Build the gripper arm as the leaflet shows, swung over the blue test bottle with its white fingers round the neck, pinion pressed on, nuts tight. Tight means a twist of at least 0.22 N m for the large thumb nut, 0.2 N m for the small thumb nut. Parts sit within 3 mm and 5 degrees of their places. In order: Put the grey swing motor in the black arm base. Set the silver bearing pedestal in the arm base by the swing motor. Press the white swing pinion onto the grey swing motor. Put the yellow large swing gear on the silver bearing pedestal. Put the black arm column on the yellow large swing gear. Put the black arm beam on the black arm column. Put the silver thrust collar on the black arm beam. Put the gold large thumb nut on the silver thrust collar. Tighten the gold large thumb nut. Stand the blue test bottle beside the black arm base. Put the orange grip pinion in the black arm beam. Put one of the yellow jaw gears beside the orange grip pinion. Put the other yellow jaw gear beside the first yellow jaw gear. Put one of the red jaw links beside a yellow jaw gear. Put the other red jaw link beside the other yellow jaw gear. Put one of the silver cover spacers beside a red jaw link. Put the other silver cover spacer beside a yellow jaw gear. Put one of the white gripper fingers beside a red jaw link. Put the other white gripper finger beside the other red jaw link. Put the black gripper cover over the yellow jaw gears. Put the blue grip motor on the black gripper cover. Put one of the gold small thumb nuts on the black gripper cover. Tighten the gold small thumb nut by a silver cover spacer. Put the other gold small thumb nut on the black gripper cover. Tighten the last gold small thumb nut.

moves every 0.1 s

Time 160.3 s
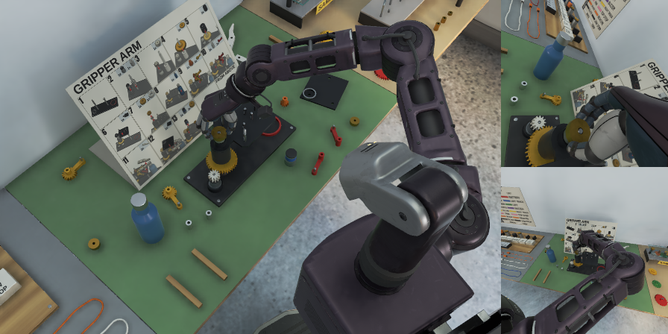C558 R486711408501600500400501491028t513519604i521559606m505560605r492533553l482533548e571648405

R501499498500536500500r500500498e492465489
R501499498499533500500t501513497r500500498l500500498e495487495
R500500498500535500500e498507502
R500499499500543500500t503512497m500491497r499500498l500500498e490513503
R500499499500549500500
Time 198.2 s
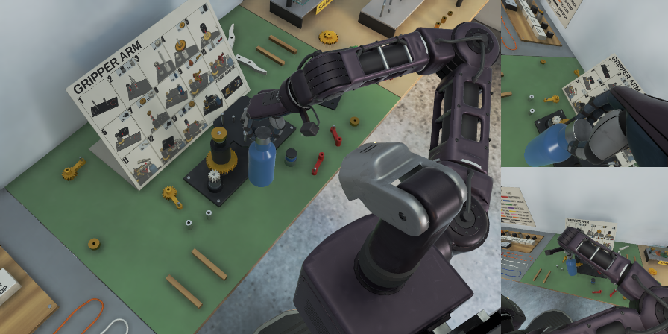C558 R512687389499600500403499526024t513520604i521557606m505557605r491535547l482534543e599650403

R542499533500502499500
R535499540500502499500
R528499545500502499500
R523499549500502500500
R520499551500502500500e511503494
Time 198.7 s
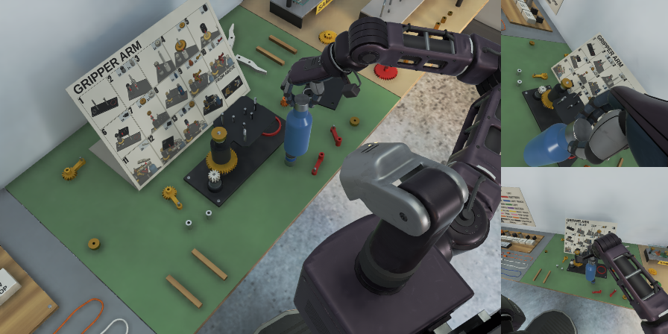C558 R530687412500600500404500529024t513520604i521557606m505557605r491535547l482534543e617656396

R516499551500502500500
R510499552501502499500
R499503551501502499500
R485509548501502500500
R475519536501502500500
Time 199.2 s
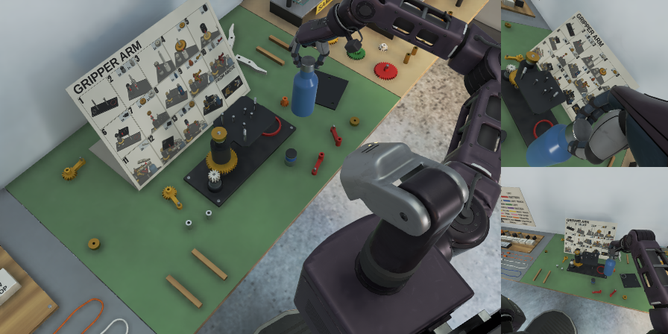C558 R533689439500600499405500532024t513520604i521557606m505557605r491535547l482534543e610658400

R471531519501502500500
R470535504
R470530494501501500500
R473523490501501500500
R479517490
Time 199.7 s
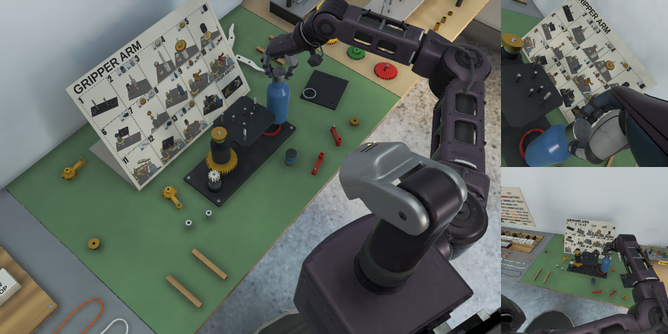C558 R518705443500600499406501534024t513520604i521557606m505557605r491535547l482534543e598664404

R487510493
R494503496
hold
hold
R499498498
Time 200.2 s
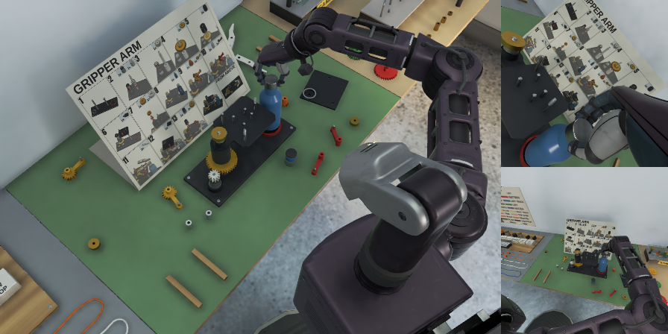C558 R515708442500600500406500534024t513520604i521557606m505557605r491535547l482534543e596665405

hold
R499498497
hold
hold
hold
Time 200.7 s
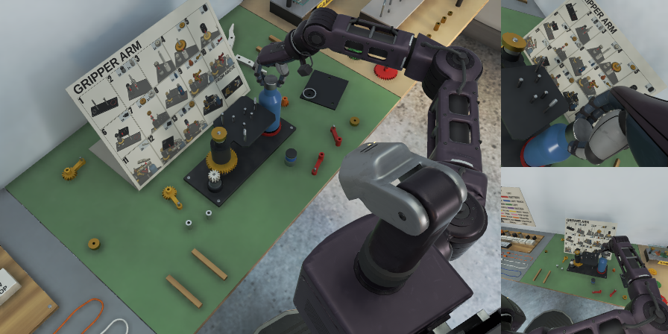C558 R515708442500600500406500534024t513520604i521557606m505557605r491535547l482534543e596665405

R499499499
R499501499
R499502499
R500502498t504529489i497482493r500501499l500501499
R500502498
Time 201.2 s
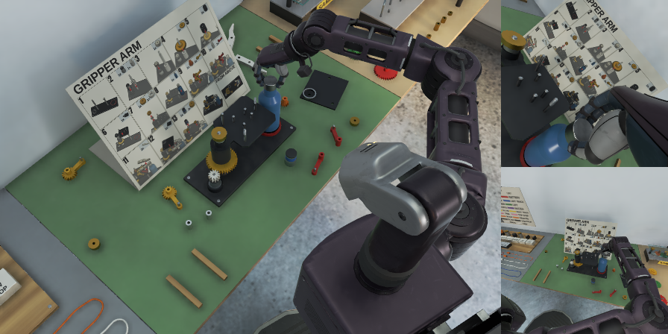C558 R514709442500600500406500534024t513520604i521557606m505557605r491536547l482535543e596665405

R500501499
R500501499
hold
R499500498
R499500498
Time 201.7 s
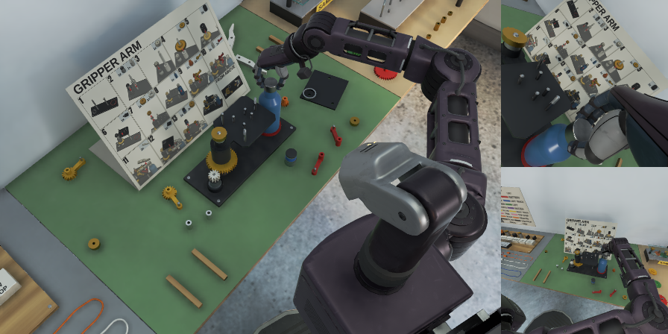C558 R514710442500600500406500534024t513519604i521556605m505557605r491536547l482535542e596666405

hold
R500499499
hold
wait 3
R499499499
R499500499499500499500
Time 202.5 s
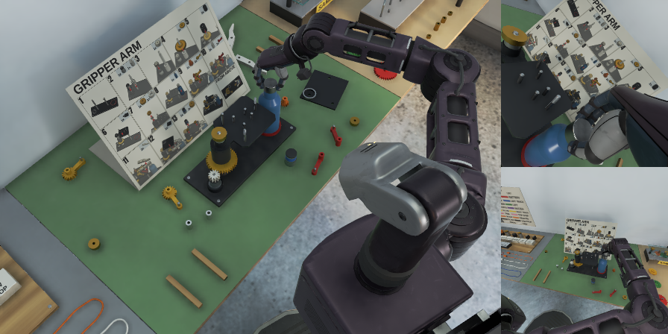C558 R514711442500600500406500534024t513519604i521556605m505557605r491536547l482535542e596666405

hold
hold
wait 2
R500498499
R501498499
hold
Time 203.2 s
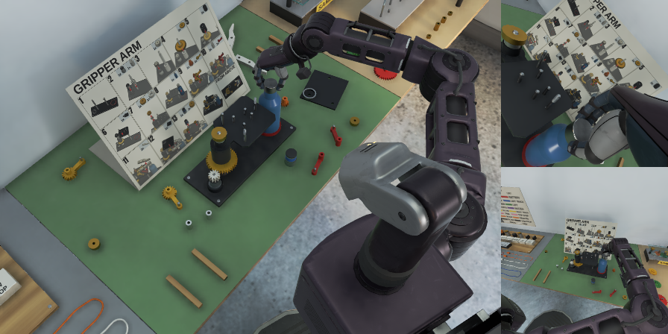C558 R515711442501600499406501534024t513519604i521556605m505557605r491536547l482535542e595666405

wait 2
R500500499t502516496i498491498m500493498
Rt500501500i500499500m500499500
Rt500498500i500502500m500502500
Rt500496500i500504500m500504500
Rt500492499i500510499m500511499r500500501l500500501
R499499498t500491500i500511500m500511500r500498505l500498504
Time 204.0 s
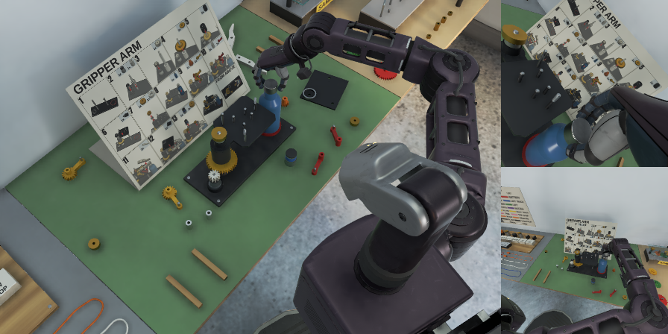C558 R515711442501600499406501534034t513514605i520562606m505562605r491536547l481535542e595666405

R499499498t500495500i500507500m500507500r500499504l500499503
Rt500499500m500502500r500498506l501498505
Rr500499504l500500503
Rt500501500r500499504
Rt500501500l500500501
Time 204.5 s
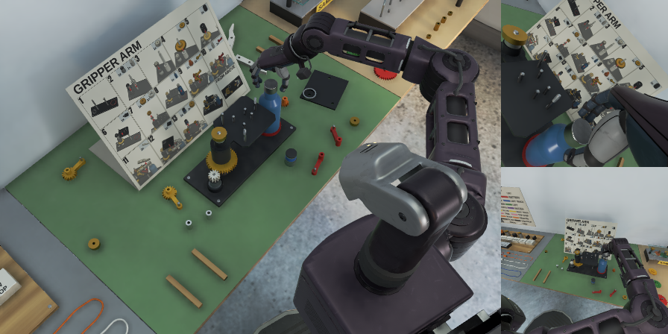C558 R515711442501600499406501534046t513510604i520569606m505568605r491534555l481534548e595666405

hold
Rl501500501
R501494500t500512500i499488500m500488500l501499501
R502484503501501500500
R507481511501502500500t500502500i500497500m500497500
R514486523500504500500t501508499i500496499m500498499r500500499
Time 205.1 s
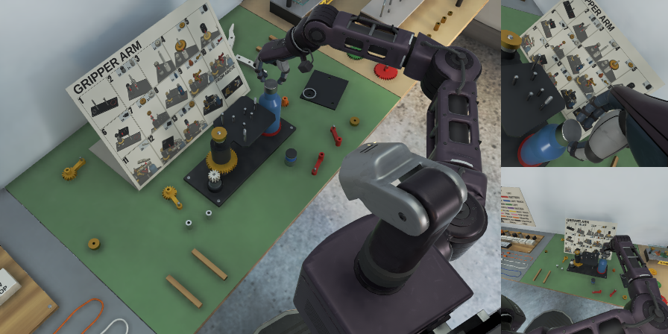C558 R516706444501600499407501535026t513519605i520559606m505559605r492534555l482533550e596665405

R519496533500506500500t502519494i499490497m500492497r500500498l500501498e499498500
R521506537501507500500t503530489i498484495m500485495r500500497l501500498e497503501
R519520532501508500500t499499500i500499500m500500501r500500501l500500501e497507501
R513534522501508500500t499500501i500499500m500499500r500501500l500500501
R507542512501506500500t498483506i501507503m500506503r500500502
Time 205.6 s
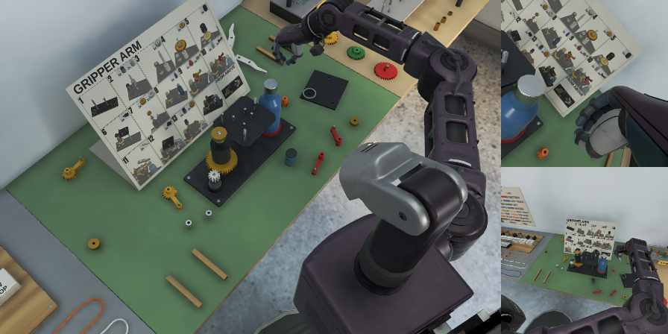C558 R526713461500600499412501547006t513533601i519551604m505553604r492534554l482533549e594667405

R503545504501504500500r500500501l500500501
R500542500
R500536498
R500529498t500499500
R500523499
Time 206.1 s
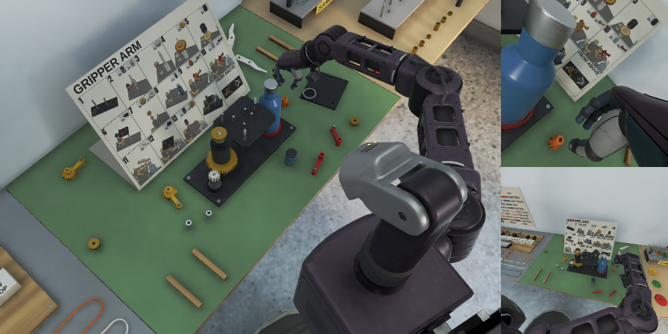C558 R527734462500600500413500550020t512523604i520556606m505556605r492534555l482533550e592678405

R500515499
R499506498
hold
hold
hold
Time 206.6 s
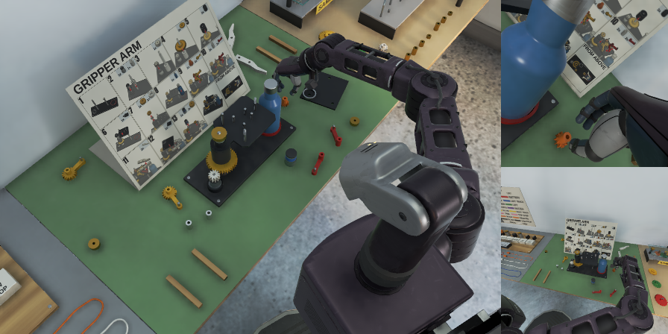C558 R526739462500600500413500550020t512523604i520556606m505556605r492534555l482533550e591680405

R500507499
R500515499
R500518499
R500517499
R499513499
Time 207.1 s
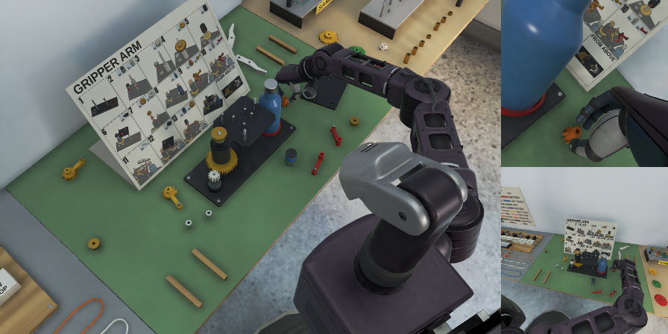C558 R526747462500600500413500550020t512523604i520556606m505556605r492534555l482533550e589684404

R499509499
R500504499
hold
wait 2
Rt500505500i500494500m500496500
hold
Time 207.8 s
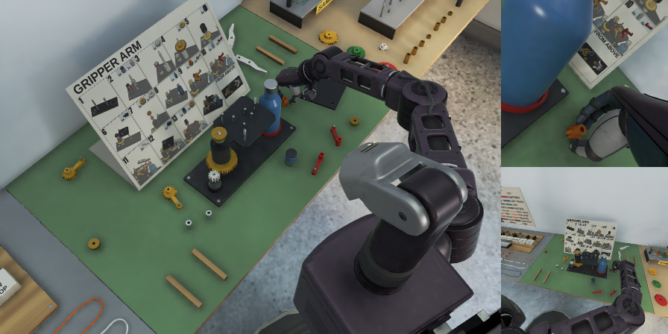C558 R526749463500600500414500550018t512523604i520555606m505555605r492534555l482533550e588686404

Ri500494499m500495500
Rt500502500i500498499m500498500
Rt500504499i500497499m500498499
Rt501508498i499495499m500497499r500500498l500500498
Rt501511496i499494498m500496498l501500498
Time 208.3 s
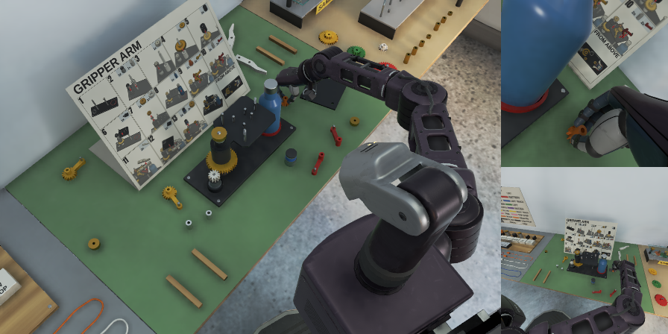C558 R527749463500600500414500550007t513529604i520549605m505550605r492534555l482533550e588686404

Ri499494498m500496498r500500497
Rt501509497i499494498m500495498l501501498
Rr500500498
Rr500500498l500500498
Rr500500498l500500498
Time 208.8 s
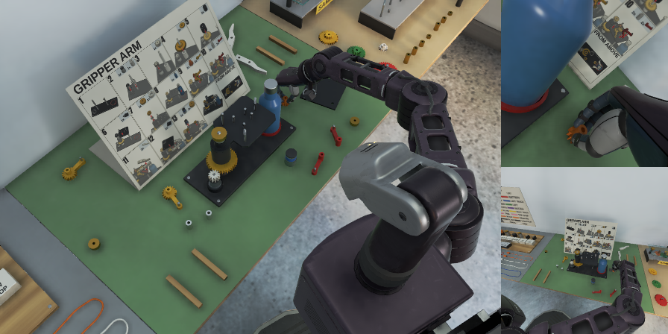C558 R527749463500600500414500550005t513530604i520548605m505549604r492534551l482533546e588686404

hold
R499492498r500500498l500500498e502493502
R499480498e505487503
R500467499e509480503
R500458499r500501498l500501499e509479503
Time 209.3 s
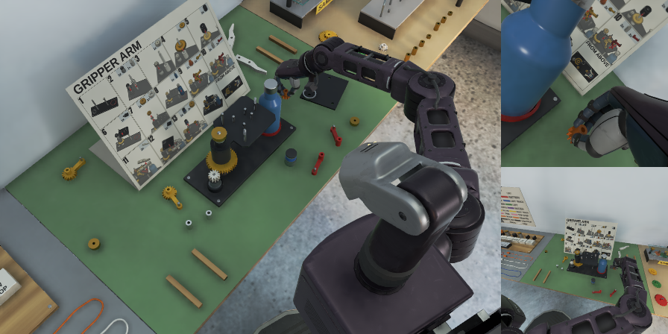C558 R526739462500600500414500550005t513530604i520548605m505549604r492533549l482533544e591681405

R500451499e511477501
R499448499e507476502
R499446499e507475500
R499445498500501500500
R496447494500502500500r500501499l500501499
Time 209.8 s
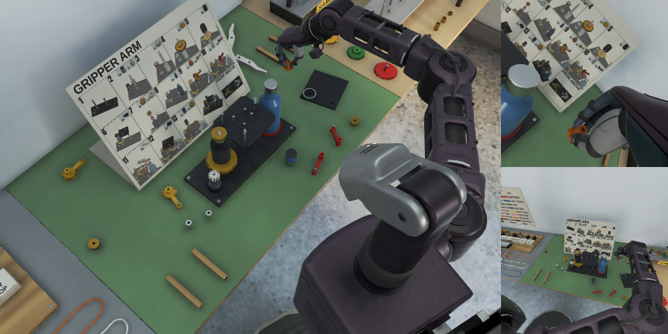C558 R526711462500600500414500551005t513530604i520548605m505549604r492534548l482534543e595668405

R490449488500503500500
R481460479499504500500
R472474469499504500500
R466487462500504500500e492486501
R464495460500504500500
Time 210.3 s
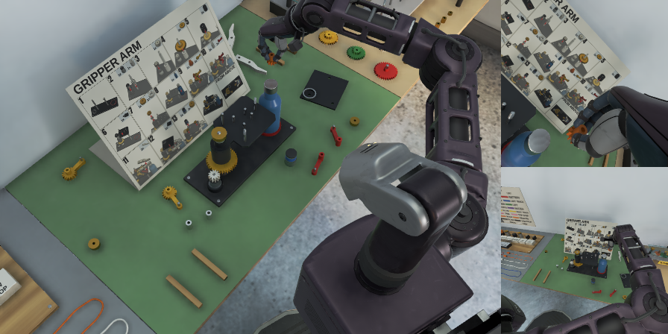C558 R513696448500600500418500557005t513530604i520548605m505549604r492535547l482535542e593658405

R463499459500504500500
R463500458499504500500
R463499459499504501500
R464500460499504501500e475492501
R468503463500503500500
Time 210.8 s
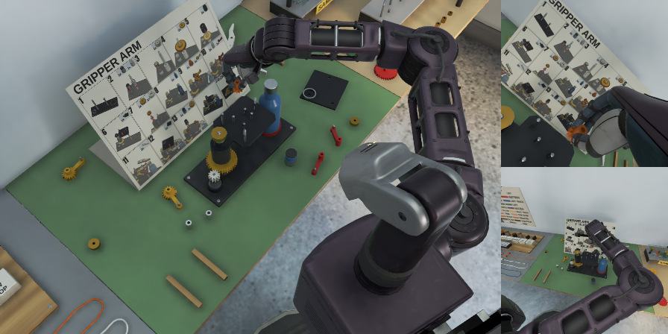C558 R494696427499600499423500563005t513530604i520548605m505549604r492535547l482535542e582655406

R472507468500502500500
R480511478
R490516489
R498515496
R500507498
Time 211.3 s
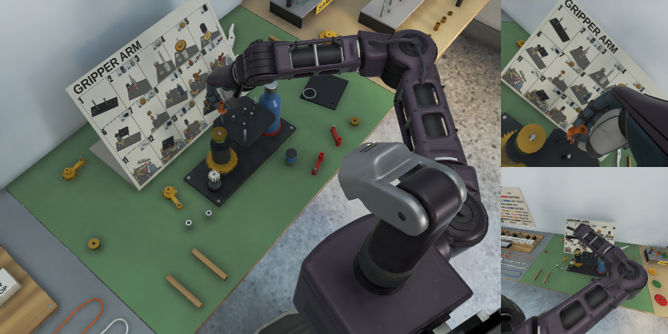C558 R487703420499600499423500564005t513530604i520548605m505549604r492535547l482535542e574656407

hold
hold
R500501499501503503500
R500502499501505506500
R501502499501504505500
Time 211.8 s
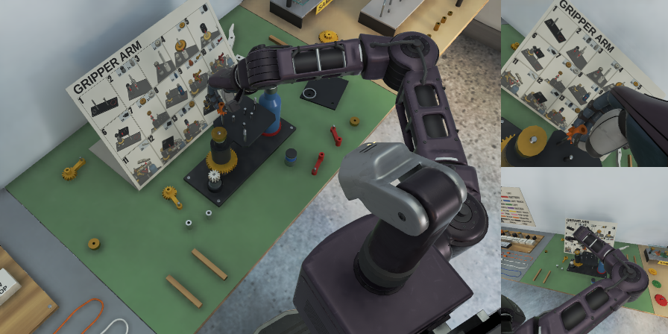C558 R487704420494600500426495568005t513530604i520548605m505549604r492535547l482535542e575658407

R500502499501503502500
hold
R499501498
hold
hold
R500500499
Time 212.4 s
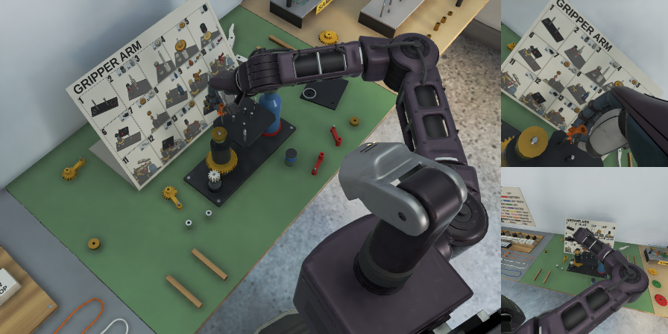C558 R487704420493600501428494569005t513530604i520548605m505549604r492535547l482535542e575659407

R500501500500500501500
hold
R500501499
R500502498
R500502498
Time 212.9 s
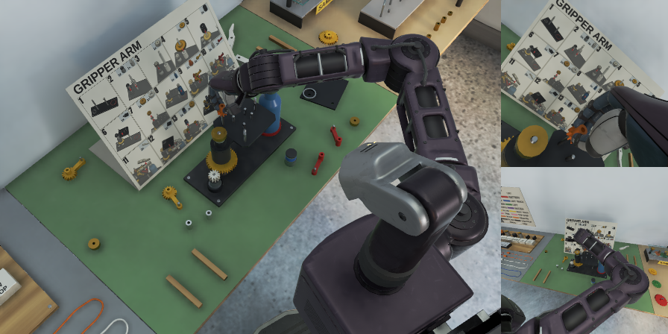C558 R487705420492600501428494569005t513530604i520548605m505549604r492535547l482535542e576660407

R500502499
R499502499
hold
Rt501508498i499493498r499501500
hold
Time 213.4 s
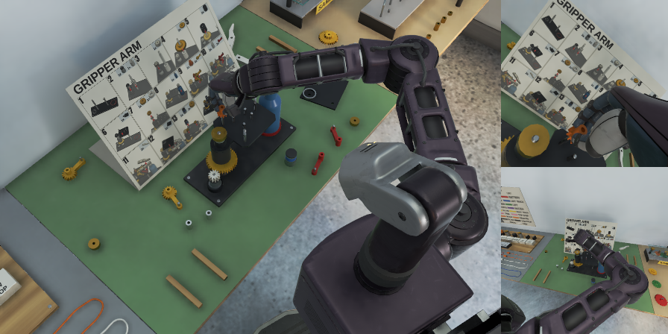C558 R487706420492600501428494569005t512530604i520547605m505549604r492535547l482535542e576660407

hold
hold
R500504499t502508498i499496498m500497499
R500509498t502507498m500498499
R500514498t502506498
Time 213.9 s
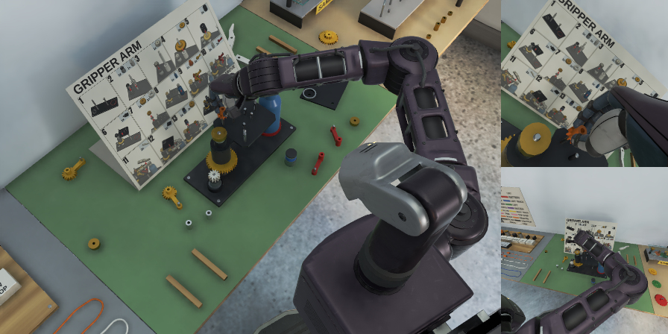C558 R487708420492600501428494569006t513529604i520547605m505549604r491536547l482535542e576661407

R500516499m500498499
R500515499t501506498
R500512498t501508498i498494498m500496499
R500509498e498502500
R500507498i499493498m500495498
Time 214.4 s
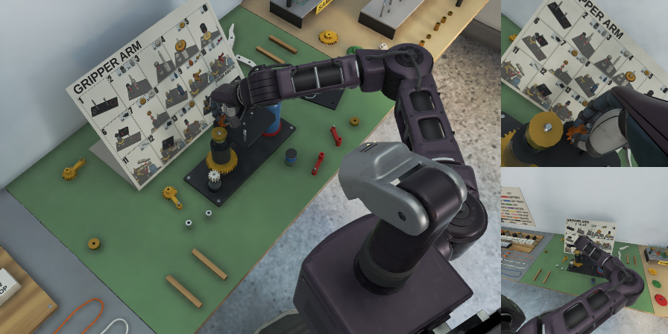C558 R487715420492600501428494569006t513530604i520548605m505549605r491536547l482535542e575665407

hold
R500501499t501507498i499494498m500496498
Rt501505499m499497499
Rt501503499i499496498m499498499l500500501
Rt501502499i499497499m500499499r500500501
